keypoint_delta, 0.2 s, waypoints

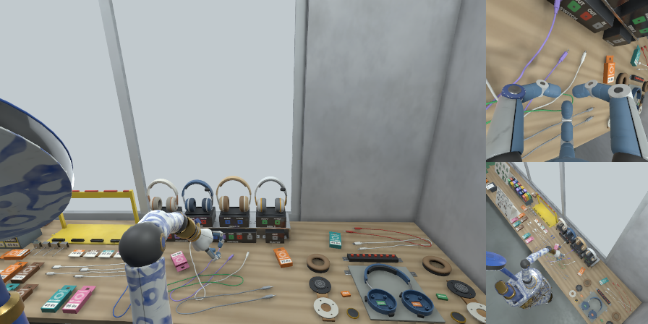R -130 683 863, 49 79 37, 86 -35 -37, 21, tips 0 -19 133, 15 9 133, -16 9 132. Base. Camera 784, -1 33 94, 100 4 0

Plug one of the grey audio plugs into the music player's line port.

R551496476504511472502513450t500500500i500500500m500500500 B500500500
